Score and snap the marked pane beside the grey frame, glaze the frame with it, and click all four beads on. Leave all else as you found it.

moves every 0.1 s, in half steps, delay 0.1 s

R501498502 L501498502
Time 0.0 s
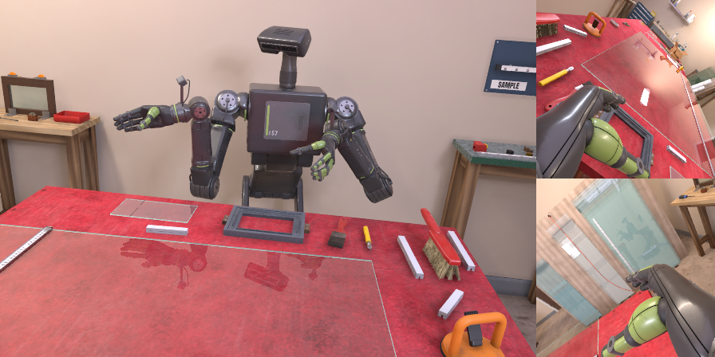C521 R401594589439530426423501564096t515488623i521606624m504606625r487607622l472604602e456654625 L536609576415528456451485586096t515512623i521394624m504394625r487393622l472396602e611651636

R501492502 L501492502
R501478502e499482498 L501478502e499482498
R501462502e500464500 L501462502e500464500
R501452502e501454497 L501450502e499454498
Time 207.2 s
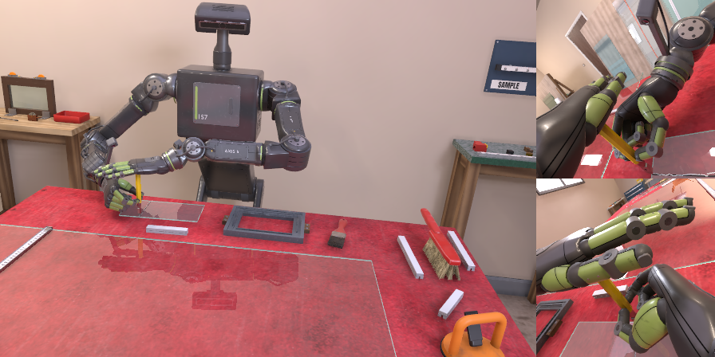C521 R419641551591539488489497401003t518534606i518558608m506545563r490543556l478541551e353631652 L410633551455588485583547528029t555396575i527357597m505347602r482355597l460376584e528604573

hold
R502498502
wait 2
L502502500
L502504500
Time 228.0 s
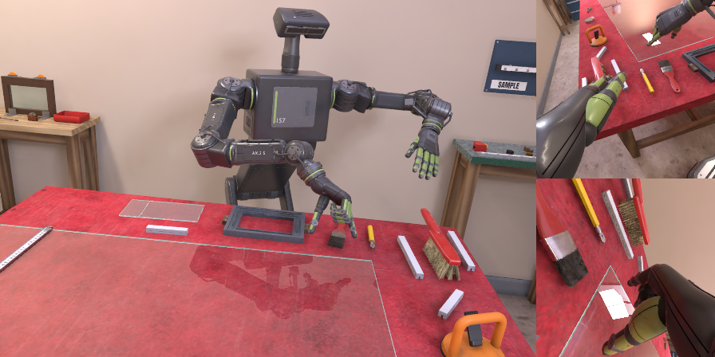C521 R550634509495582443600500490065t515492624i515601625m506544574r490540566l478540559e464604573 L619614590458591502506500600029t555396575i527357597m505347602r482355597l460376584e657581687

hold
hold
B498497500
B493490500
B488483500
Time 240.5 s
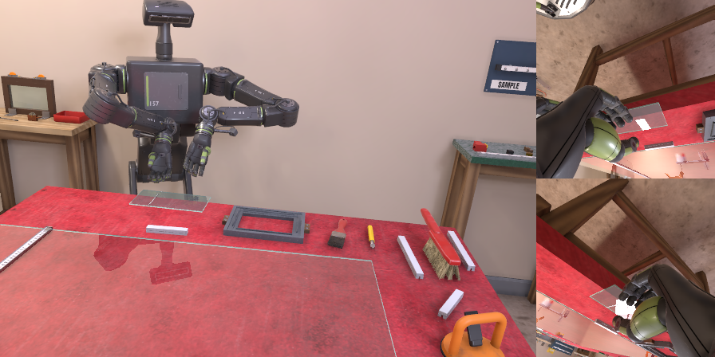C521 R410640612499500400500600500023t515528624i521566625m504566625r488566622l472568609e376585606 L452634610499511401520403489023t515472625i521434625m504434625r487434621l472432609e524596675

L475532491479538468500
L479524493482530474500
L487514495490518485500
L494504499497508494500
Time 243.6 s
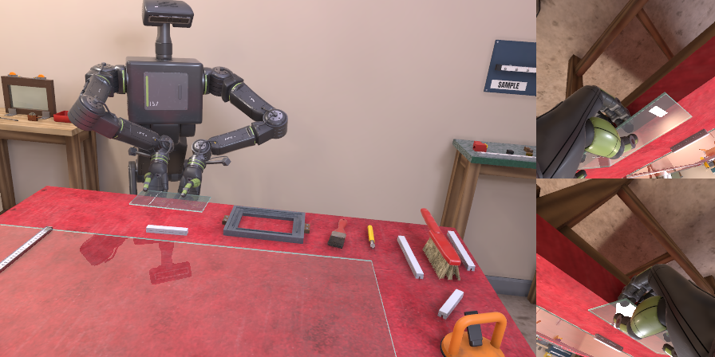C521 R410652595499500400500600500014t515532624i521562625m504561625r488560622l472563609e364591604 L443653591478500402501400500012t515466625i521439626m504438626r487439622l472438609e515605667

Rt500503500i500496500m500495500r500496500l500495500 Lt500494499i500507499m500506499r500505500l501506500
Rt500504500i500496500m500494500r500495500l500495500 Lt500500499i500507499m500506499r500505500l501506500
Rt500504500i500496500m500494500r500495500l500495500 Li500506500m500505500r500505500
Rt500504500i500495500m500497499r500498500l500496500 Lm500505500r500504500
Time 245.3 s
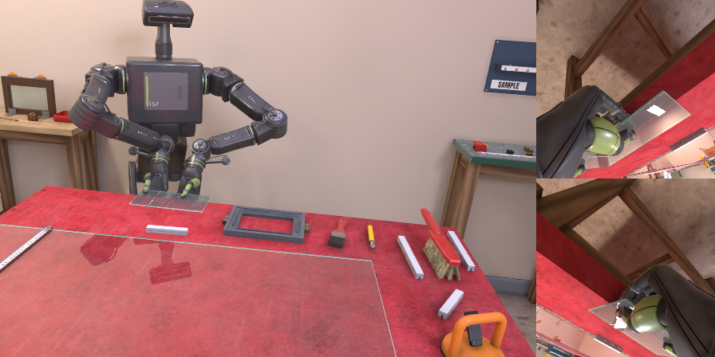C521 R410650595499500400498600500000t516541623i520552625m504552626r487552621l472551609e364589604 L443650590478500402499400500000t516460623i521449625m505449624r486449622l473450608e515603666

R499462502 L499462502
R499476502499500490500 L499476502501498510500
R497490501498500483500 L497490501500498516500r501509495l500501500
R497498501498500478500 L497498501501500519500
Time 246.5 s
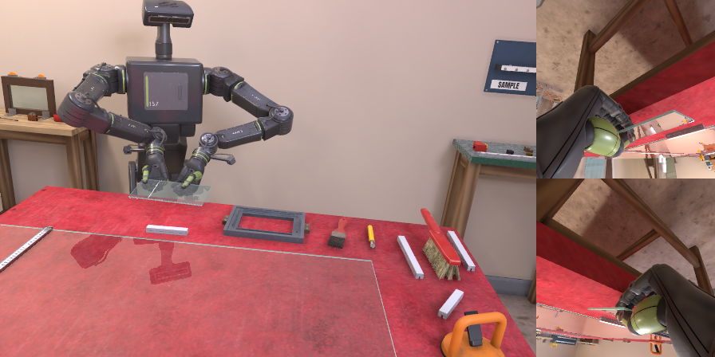C521 R410645595499498400528596497000t513536624i520546623m505551626r487555622l473557611e355589603 L443644591479497402527404497000t513463624i521454623m502448625r489446622l473445611e520602672

R499496502497502473500 L499500502503498524500t512446460i498519488l500509497
R499496502497502473500t514556459i499486491m500484491l500489496 L499500502503498524500i498518489
R500496500497502476500i499489493m500485491 L499498502502498522500t513445459r501513493
R499498502498502483500i499487493m500485491l498490497 L499498502500498516500m497511494l499508498
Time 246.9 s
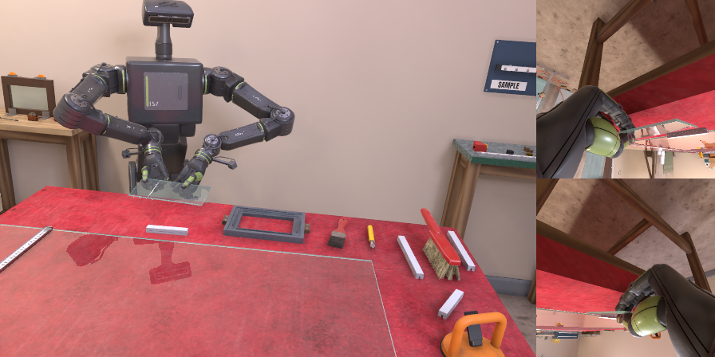C521 R410644595498496400541591495000t512540623i521549623m505550625r488551621l474552609e352590603 L443645590479496402539408495000t515461624i521451624m508449623r489449621l474448609e521604675

Rt513550461i498475485m501484490r501496498l497498500 Lt511448460i498524485m497512493r500508496l499501500
Rt510546463i498467480r500498499l500500501 Lr500507496
R498498499499500497500t508544465i498463478m501482489r500499500 Lt512448460m501510495
hold
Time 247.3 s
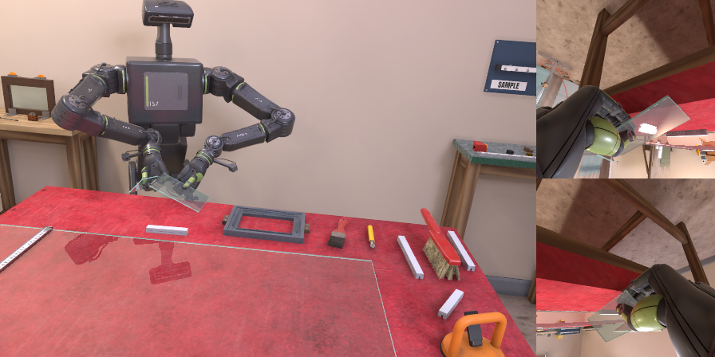C521 R410644595497495400545589495000t518546622i521557626m503551626r489548619l472548608e352591603 L443644590480495402543410496000t514462624i520451624m503450623r488449620l474448610e521605676

R499498502 Lm502509495l500503499
Rt505542468i498468483m501483490r500498499l500499500
Rt503537475i498472486m501485491
R499498502499500502500t501531481i498475488m501487492r500499500
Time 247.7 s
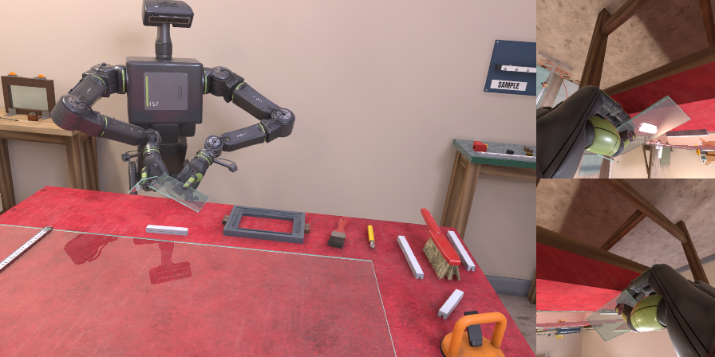C521 R410644595497495400546589495000t519545622i521557626m504551626r488548620l473548609e351591603 L443644590480495402543410496000t514462624i520451624m504449624r488449620l474448610e521605676

R497500501500500509500t500524487i499479491m501489494r500501501
R495500502500500516500t499517492i499483493m502491495l500501500
R495500502503500524500t498514494i500485494m503492496r500501501e522484498
R495502502503500531500t497511496i501486495m500493496r500499500
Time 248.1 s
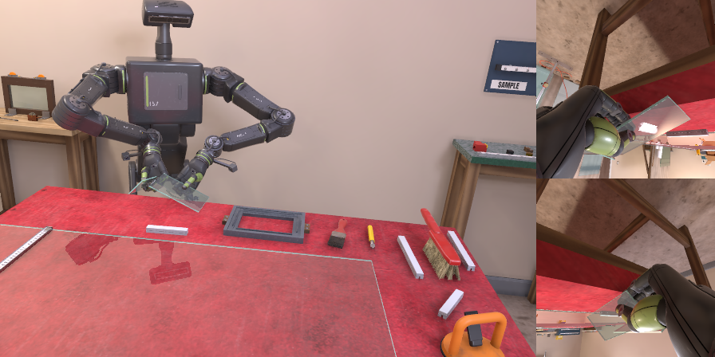C521 R410645595498496400538592495000t518544623i520557626m504551626r488549621l473548608e354590603 L443644590480495402543410496000t514462624i520451624m504449624r488449620l474448610e521605676

R493502501502500533500t496511496i500487495r500499500
R492502502502500533500t496511496i499486495l499501500
R492502502503500536500i499488495
R493502501503500536500t496512495i499490496m501494497
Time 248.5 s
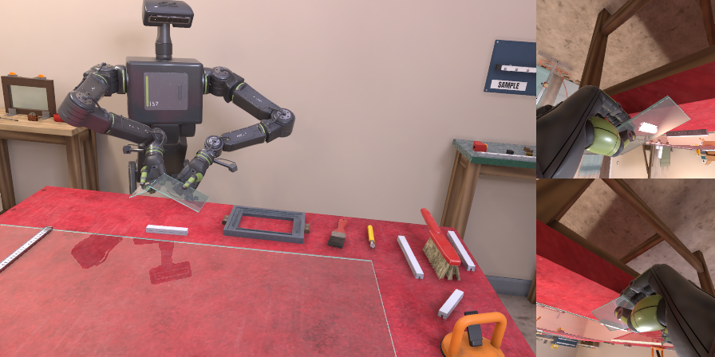C521 R408646595499499400513599499000t517541624i521554626m503551626r488549621l473549608e359587603 L443644590480495402543410496000t514462624i520451624m504449624r488449620l474448610e521605676

R495502502502500533500
R493504501502500533500t496512495
R492508502502500529500 Lt513448459i498523486m501510494l501503499
R495512502503500524500t496511496i499491497
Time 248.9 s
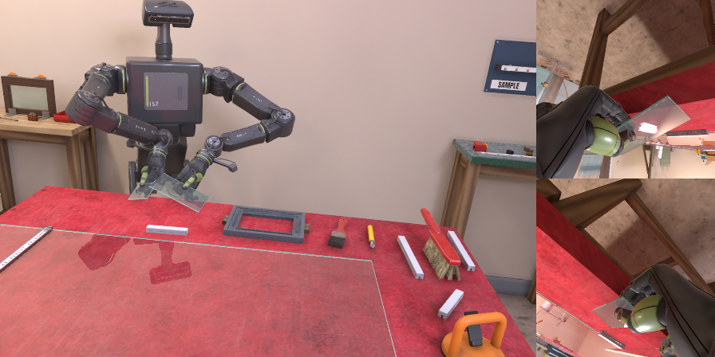C521 R407647595499502400487599502000t517540624i521554625m503551626r488549621l472549609e365587604 L443644590480495402543410496000t514462624i520451624m505449624r488449620l474448610e521605676

R496516503500500516500
R497518501 Lm497512493
R499516502
R499512502502500501500
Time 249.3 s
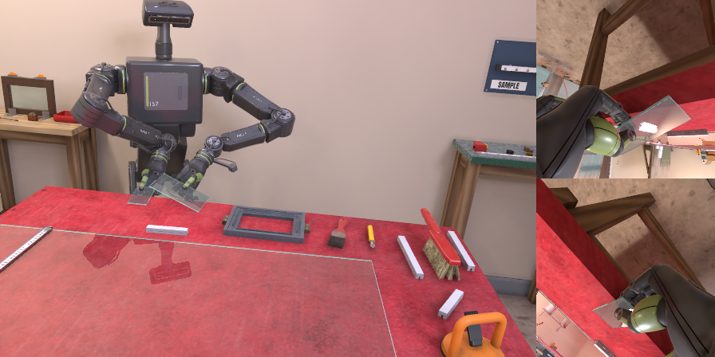C521 R407651596499502400478597502000t516540624i521554626m503551626r488549621l472549609e367589604 L443644591480495402543410496000t515462624i521451624m508450623r488449620l475448610e521605676

hold
hold
Li498522487m497513493
hold
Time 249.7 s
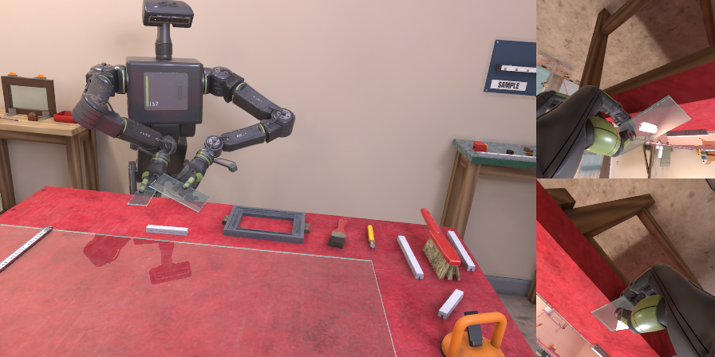C521 R407652596499503400477597503000t516540624i521554626m503551626r488549621l472549609e367590604 L443644591480495402543410496000t515462624i521451624m508450623r488449620l475448610e521605676

R499498502499500497500t496509497i499494497m501496498 Lt512449462i498521488m498511494r500507497
R499500502498500487500t499503499i500498499m500499499 L502498501501500498500t512454469i499517491m500506497r500506497
R497502501498500478500t500499500i500501500m500501500r500501500l500501500 L502496501501502494500t512457474i499514493m501503498r501505498
R497500501497500473500t500497500i500503500m500503500r500503500l500504500 L504494500501500489500t511460477i499513494m501503499r501505498
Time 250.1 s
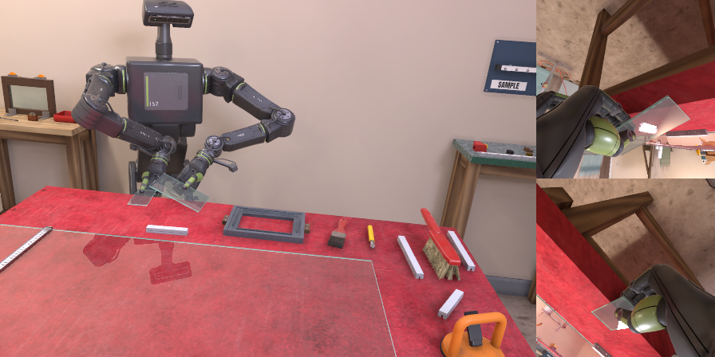C521 R407652596499502400481598502000t516539624i521554625m504551626r488549621l472549609e366590604 L443644591480495402542409496000t514462624i520451624m503449624r487449620l474449610e521605676

R499500502497500473500t500495500i500505500m500505500r500505500l499505500 L507492499501500487500t510463480i499513494
R499500502498500483500t499491500i500508500m500512499r500509500l499512500 L509492500499500486500t509466482l500502499
R500500504t499494500i500506500m500509499r500510500 L509490500497500485500t509467483
R500498521t499498500i500503500m500505500r500509500l499508501 L509490500498500483500t509469484i501516493l499500500
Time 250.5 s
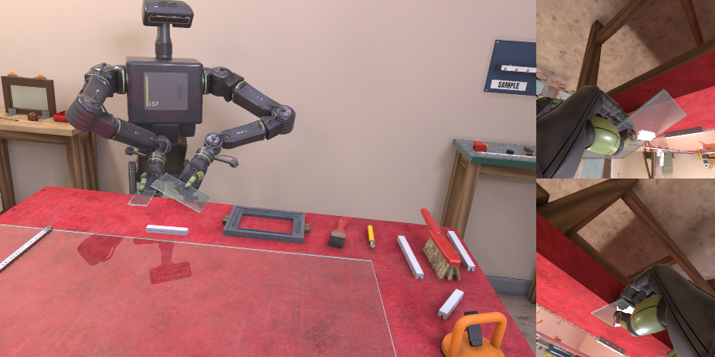C521 R407653596499500400499600500014t516532624i521561625m503560625r488557621l472558609e362591604 L445643590479497402531405496000t516460623i518447625m504448625r487450620l475450609e522601674

R501496539r500504500l501504501 L509490500500500484500t508470484m500504498r501503499l498500500
R504496548 L509490500499500486500t507471485i502518492e500478488
R503496545t500506500i500495500m501494500r500496500l501494500 L509490500497500485500r500501500
R501496528l500494500 L507490499498500483500t504473486i501518492
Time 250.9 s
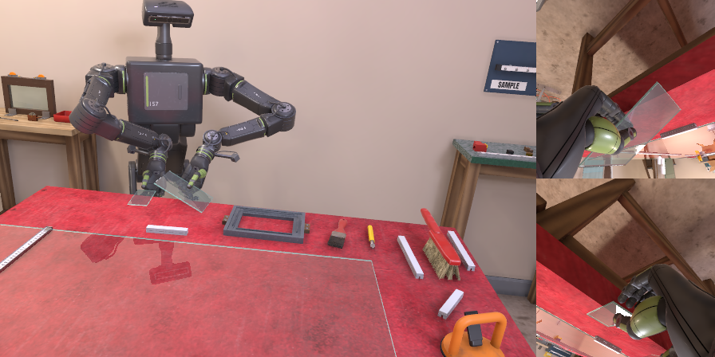C521 R408652603499500400498600500016t515532624i521562625m503563626r488563621l472564609e367595606 L448642590479498402519402497000t521458623i522446626m504448625r488451620l473451609e522597672

Rt500505500i500495500m500494500r500496500l500494500 L507490499498500483500t500472486i495514494m501503499
Rt500505500i500494500m500494500r500496500l500494500 L507490499498500483500
Rt500504500i500495500m500494500r500496500 L507490499498500483500t500474487i501521491
R498498495t500505500i500494500r500496500 L506492501499500486500t499476487i500523490m500504498
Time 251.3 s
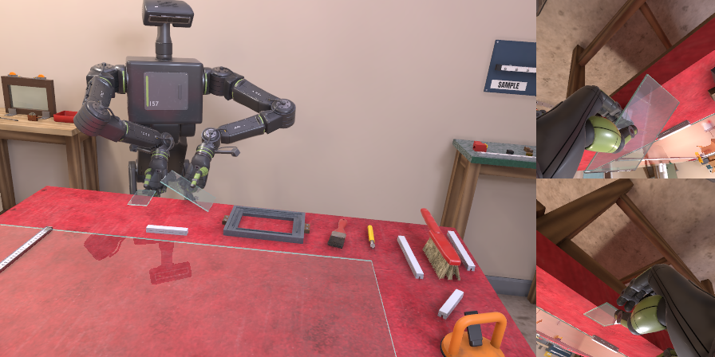C521 R408652606499500400498600500001t515538625i521555626m504554626r488557621l472555610e368596606 L450640590479499402507400499000t521455622i520443627m504448625r488452620l473451609e521594670

R497498485t500503499i500497499m500498499r500494500 L504494500499500490500
R496498477t501513495i499492497m500496498 Lt498476487i498522490m500506497
R496498470t502521492i499487495m500494497r500497500
R497498469t502517494i499491496m500495498 L499496502t496476488i497521491
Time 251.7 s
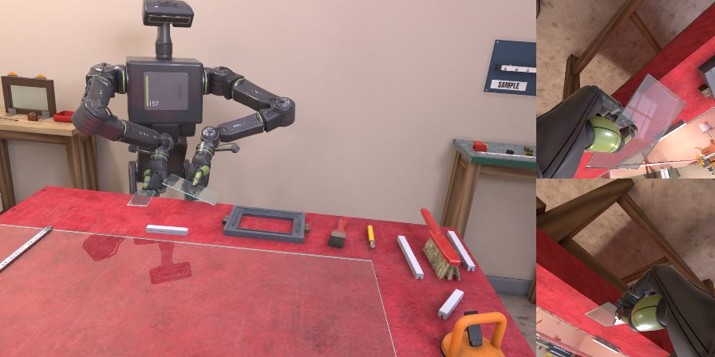C521 R408652602499500400498600500000t515542624i521550625m504550625r488551621l472553609e365593605 L451640590478500402501400500000t521456623i522444627m504448625r488451620l473451609e521593669

R495498472i500492497r500496500l500498500
R496498491t504526488i499486494m501493497
R499498513t503518493i499491496m501496498r500501500l500500499 Lt494475487i495517492r501503499
R502498538t502508498i498497499m500499500l500501500e524510506
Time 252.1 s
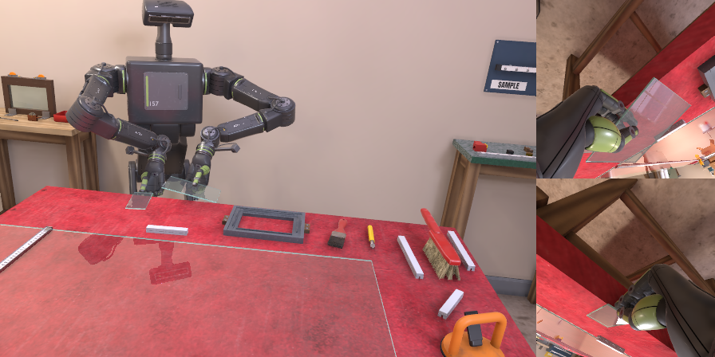C521 R407652598499500400498600500000t514545623i524547625m504549625r488548622l472552609e363592604 L451640590478500402501400500000t522458624i525445626m504448625r487450621l473451609e521593669

R504498550t502505498i497500499m500499499l500501500
R502498538t503515494i498491496m500496498 Lt494475487i496519492r501503498
hold
Rt505523489i498486494m501493496 Lt493475487i495518492
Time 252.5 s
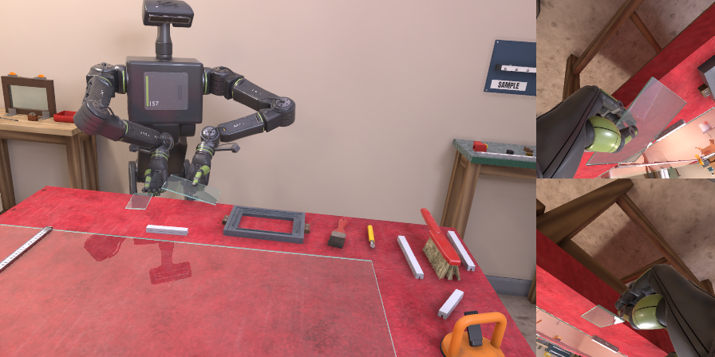C521 R408652605499500400498600500000t513545623i521551626m503550625r488551622l472553609e368595606 L451640590479500402501400500000t521457623i525445626m504448625r488451621l473451609e521593669

Rt504519491i498487494m501494496 Lt492473487i493514494
Rt504513495i499490496m501495498
Rt503507497i501493498m501497499 Lt494474487i497519491r500502499
Rt502500499i501497499m500498499
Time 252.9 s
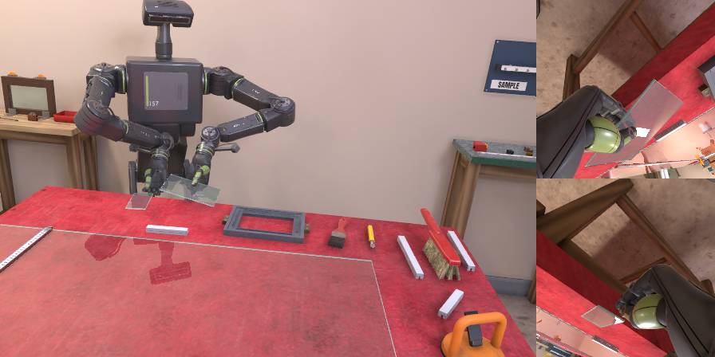C521 R408652605499500400498600500000t513547623i521551626m503551626r488551622l473553609e368595606 L451640590478500402501400500000t519457624i522444626m504448625r489451620l473451609e521593669

Rt501497500i500499500m500499500
Rt501497500i500501500 Lt493474486i496518492
Rt501500499i500501500
Rt501501499 Li494516493r500504498
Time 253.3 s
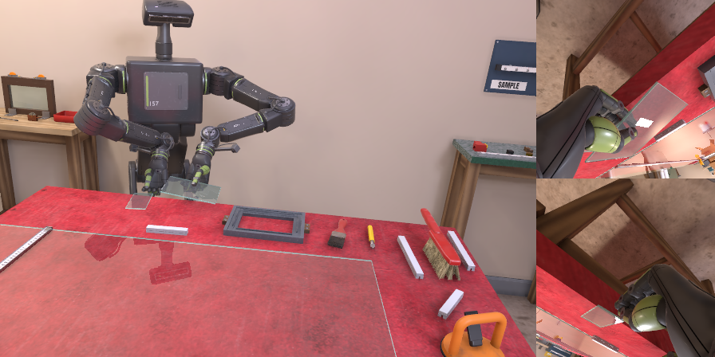C521 R408652605499500400498600500000t513543623i522550625m503551626r488551622l473553609e368595606 L451640590478500402501400500000t519459624i528447625m504448625r488449621l473451609e521593669

Rt501503499i500501500 Li492512495r501505497l501500500
Rt501503499i501504501
Rt501500500i501507502m500499499 Li496517492r501504498
Rt501488503i501521504m501493490r501496497l501499499 Lt496473487r500502499l499500500
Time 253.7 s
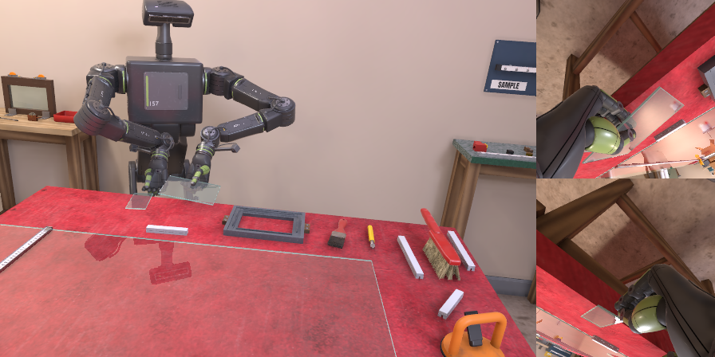C521 R408652605499500400498600500000t513543623i522549625m503551626r488551622l473553609e368595606 L451640590478500402501400500000t516459624i523446626m504448625r489450620l474450609e521593669

Rt498470504i499538503m502487473r503485481l506490492
Rt498453501i498545499m502492458r503484460l509482473 Li499519491
Rt501456497i496540495m501501462r501495453l506487459
Ri496524495r500503469l501497464
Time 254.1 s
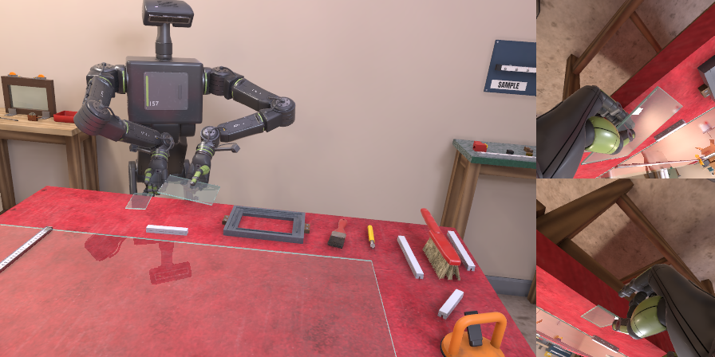C521 R408652605499500400498600500042t512506627i521588629m506538589r491534590l480537591e368595606 L451640590478500402501400500000t514459624i519446626m504448625r488450620l473450609e521593669

Ri496513496l499503480
Ri497505498m500501497r500501498
Rt501500500i498500500r499502497l499501496
R498488499504506493500t501511502i499489502
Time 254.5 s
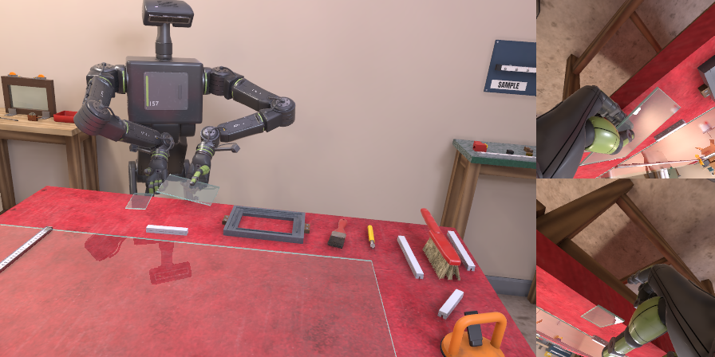C521 R408652605499500400498600500073t514487623i516606624m506543575r490539569l479538562e368595606 L451640590478500402501400500000t513459624i517446625m504448625r488450620l473450609e521593669

R498472495510514485500t501513502i499488502
R500456488518524476500t500515501i499487501r500500499 Lt500473487i502520491
R501448482525534468500t500511500i500490500e459462487
R502450480526540464500t500510500i500490500e459456487
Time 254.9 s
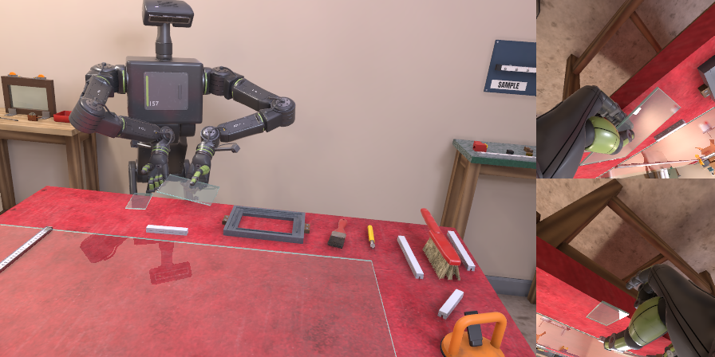C521 R407646603486510401513599509050t515502625i515591626m506544574r490540566l478539560e361590604 L451640590478500402501400500000t513459624i520446626m504448625r488450620l473450609e521593669

R500458479525542463500t500512500i500490500e456470492 Lt500473487i499518492
R500466479525544463500t500511500i500490500 L494490503503498499500
R499470477525544463500t500509500i500490500 L486480508504492500500
R499472477524544465500t500508500 L477468513509484500500
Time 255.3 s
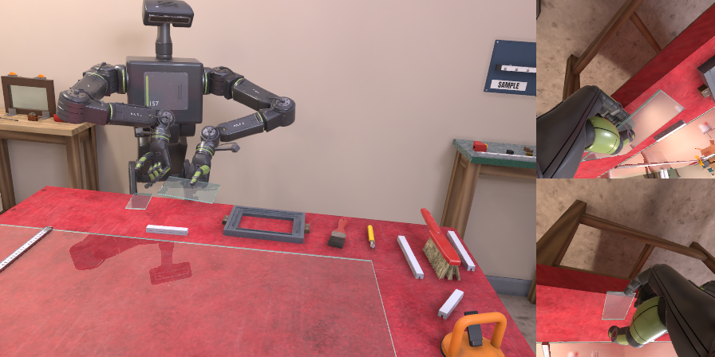C521 R407639599463535414544588517030t515516625i515579626m506544574r490540566l478539560e351586603 L450639590480502402501400498000t514459624i521447626m504447625r488449620l473450609e520592668

R496474477522544464500t500503500i500493500 L472462519513478501500
R496476477522544464500t500503500 L465462522517474502500
R496478477521544466500t500501499i500496499 L465466522518472501500
R497478476521546466500t501511498i501489498m500500499r500500498l501501499 L465472522518472501500
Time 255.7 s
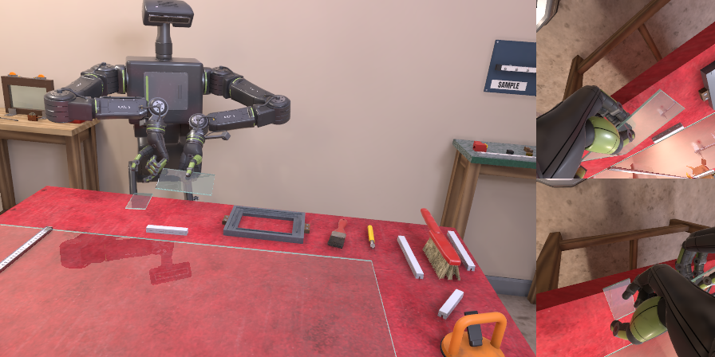C521 R406635595451557434568572512022t515521625i515572626m506543574r490540566l478539560e344587603 L446633593494511401502401489000t514459624i521447626m504447625r488449620l473450609e515590660

R498478474521546466500t500502500i500499500m500500501r500501500l501500500 L460476523517474502500
R497478476521546466500m500500501r500501501 L465484522515478501500
R495480477519548465500m500500501 L474492518511482501500
R495480477518548467500 L484498512506488501500t500473487
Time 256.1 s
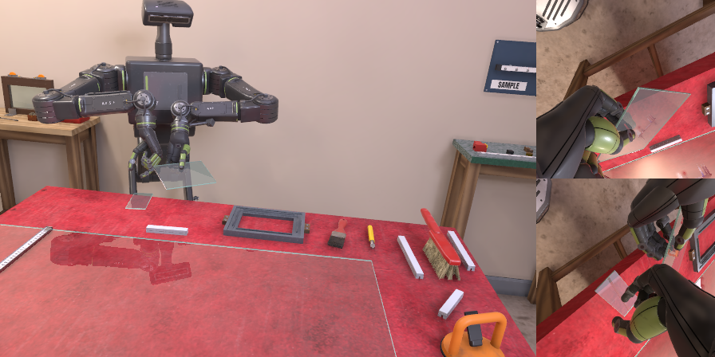C521 R405631591452581466587548492017t515524624i516569626m506543574r490540566l479539560e333589606 L439629598515525404507403476000t514460624i522446626m504448625r488450620l473450609e501588649

R495482477518546467500 L493498508
R495484477518546467500
R492484477518548467500i499501500
R492484477519548465500
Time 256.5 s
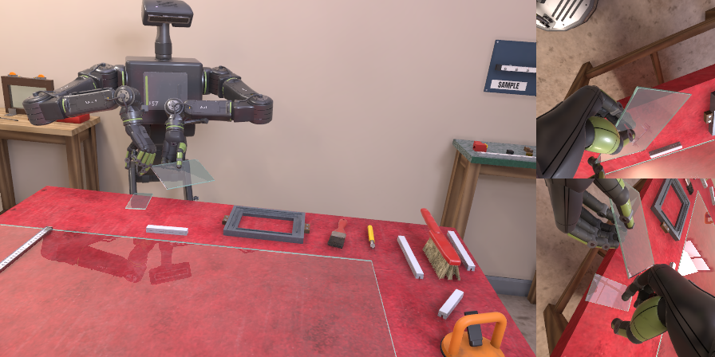C521 R404628586468594492589528465018t515523625i516569626m506543574r490540566l479539560e325592609 L437629600518527405508404474000t514459624i522446626m504448625r488450620l473450609e500588648

R489486478519546465500
R489486478518546464500
R491486479516546463500
R490486481516546463500
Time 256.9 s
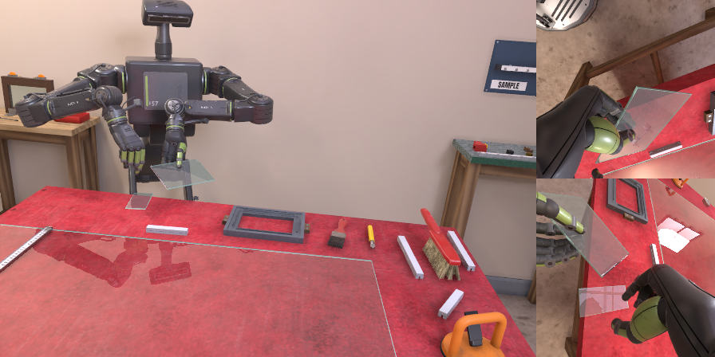C521 R403626582491599510579513440018t515523625i515570626m506543575r490540566l479539560e318594613 L437629600518527405508404474000t514459624i522446626m504448625r488450620l473450609e500588648

R490488481516544463500 Lt502473487
R491490484514538467500
R492492489511530472500
R497494494507520483500
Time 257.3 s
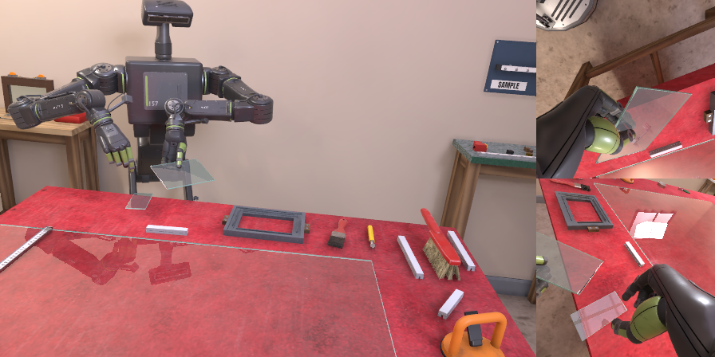C521 R401623578526595519555501417018t515523625i515570626m506543575r490540566l479539560e308598620 L437629600518527405508404475000t515459624i522446626m504448625r488450620l473450609e500588648

hold
hold
R501498503500500500500
hold
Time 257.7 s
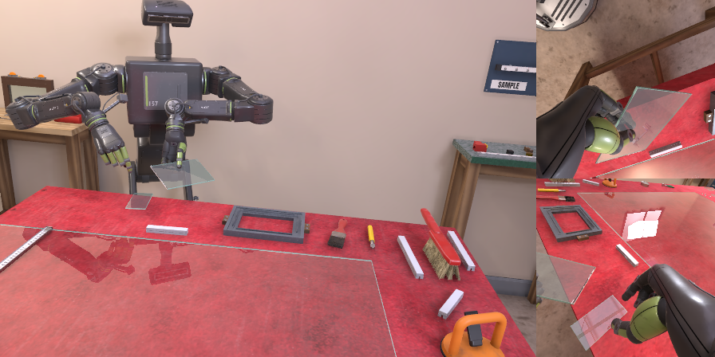C521 R401623577532593519550500413018t515523625i515570626m506543575r490540566l479539560e307599621 L438629600518527405508404474000t515459624i522446626m504448625r488450620l473450609e500588648

hold
R503496504
R504496505 L503498504
hold
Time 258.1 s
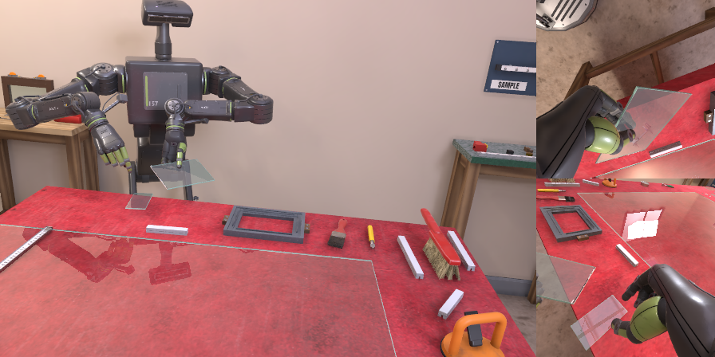C521 R401623577532593519550500413018t515523625i515570626m506543575r490540566l479539560e307599621 L437629600518527405508404474000t515459624i522446626m504448625r488450620l473450609e500588648

hold
hold
B501502499
B503508496
B505516492
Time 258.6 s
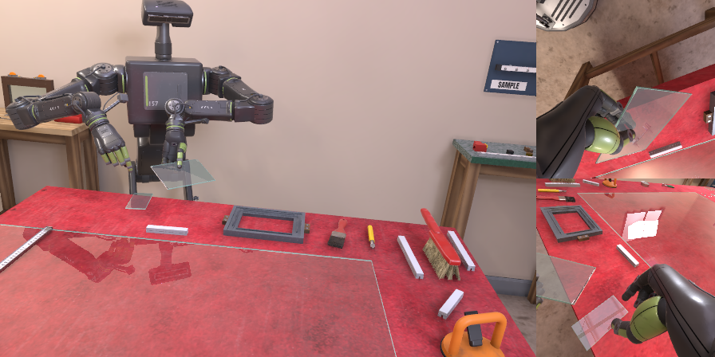C521 R401623577533593519550500413018t515523625i515570626m506543575r490540566l479539560e308599621 L438629600518527405508404474000t515459624i522446626m504448625r488450620l473450609e501588648

L507498504500500500500 B507525488
L507498504 B510533485
B513540481
Lt503473487i498519491m501504498 B515545478
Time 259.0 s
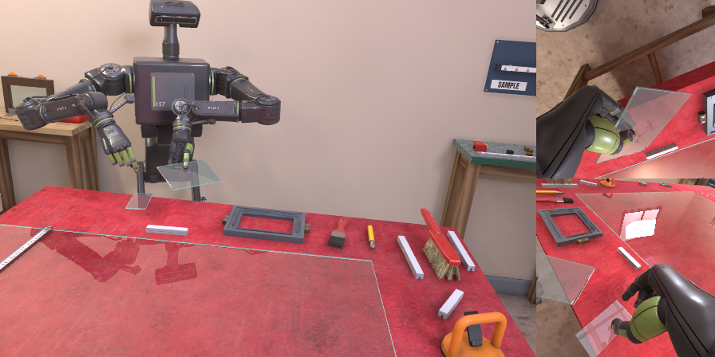C521 R409623577533593518546500411018t515523625i515570626m506543575r490540566l479539560e319599625 L446629598514527405507404474000t515459624i522446626m504448625r488450620l473450609e513588644

B517551475
B518556473
B520560471
Li501520491m500505498 B521563470
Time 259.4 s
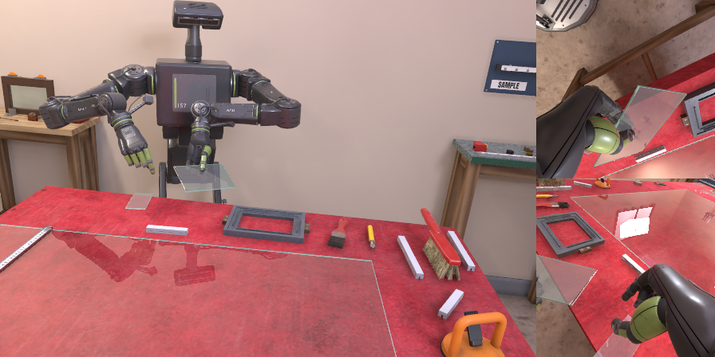C521 R423623576534593515539500408018t515523625i515570626m506543575r490540566l479539560e338599631 L461629594507527404505404473000t514459624i518446626m505448625r488451619l473450609e533588634

B522565469
B522566468
B523567467
B522566468
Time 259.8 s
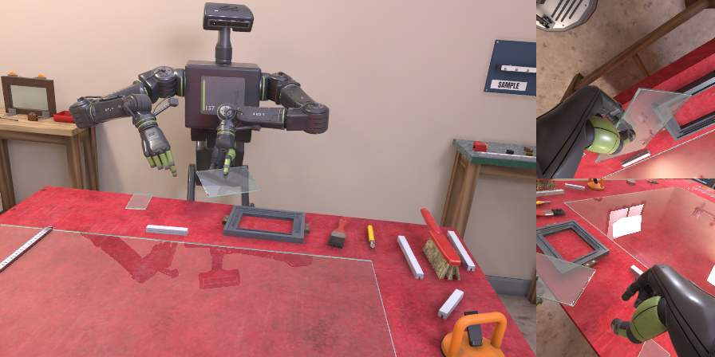C521 R440623574536593512530500405018t515523625i515570626m506543575r490540566l479539560e361599637 L481629588497527404502404473000t515460624i522447626m504448625r488450620l473450609e555588620

B521564469
B520561471
B519557472
B518553474
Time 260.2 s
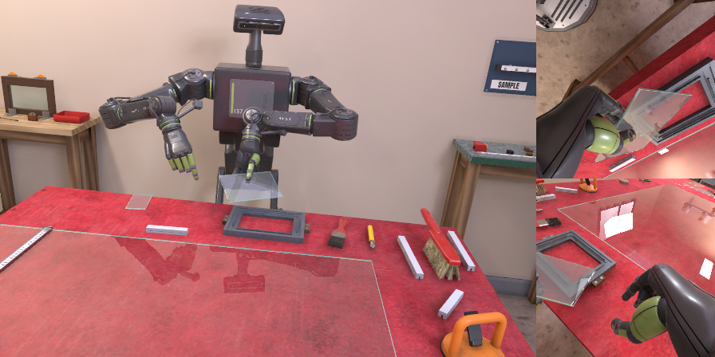C521 R457623570536593508521500402018t515523625i515570626m506543575r490540566l479539560e383599640 L499629580488527404500404473000t515460624i522447626m504448625r488450620l473450609e575588606

B516548477
B514541480
B511534483
Lt504473488 B508527487
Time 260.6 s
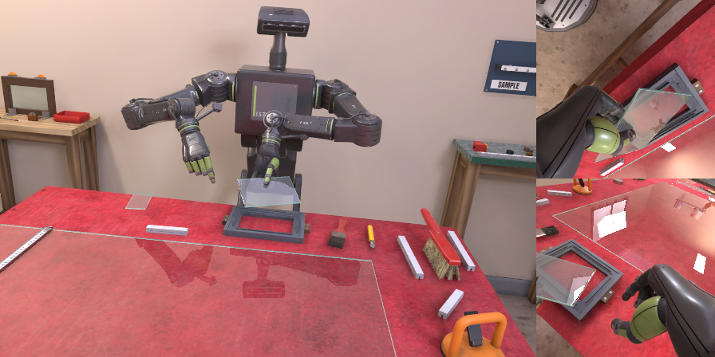C521 R469623565537593506515500401018t515523625i515570626m506543575r490540566l479539560e398599641 L511629573482527405498404473000t515460624i522447626m504448625r488450620l473450609e587588594

B506520491
B504511495
hold
hold
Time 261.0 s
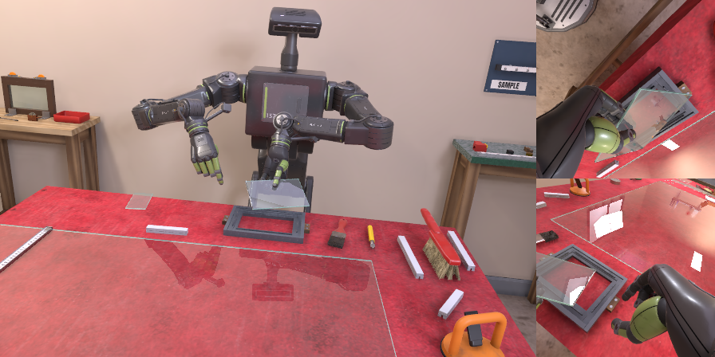C521 R473623564537593505512500401018t515523625i515570626m506543575r490540566l479539560e403599641 L516629571479527406497404473000t516460624i522447626m504448625r488450620l473450609e591588591

hold
hold
hold
L506504501500506500500
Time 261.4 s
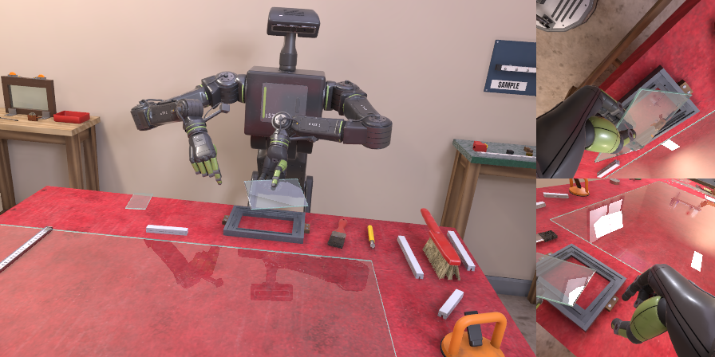C521 R472623564537593505512500401018t515523625i515570626m506543575r490540566l479539560e403599641 L514629571480527406497404473000t516460624i522447626m504448625r488450620l473450609e591588591

L504512500500514500500
L502520502500522502500
L504524504498528502500
L506526503498530502500
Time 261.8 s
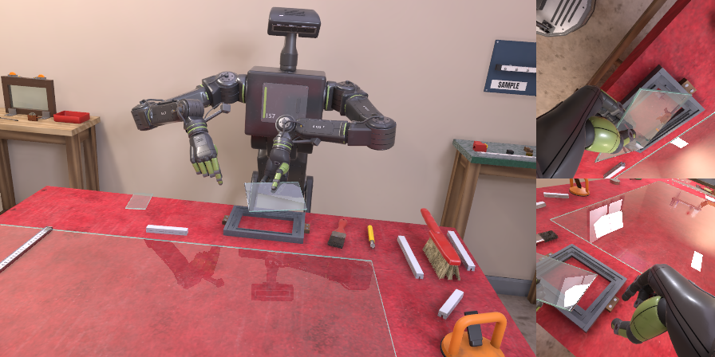C521 R472623564537593505512500401018t515523625i515570626m506543575r490540566l479539560e403599641 L514633571468527409494404474000t516460624i522447626m504448625r488450620l473450609e597589593

L504524500500530502500
L504520500500526500500
L504516500498518500500
L502508502500510500500
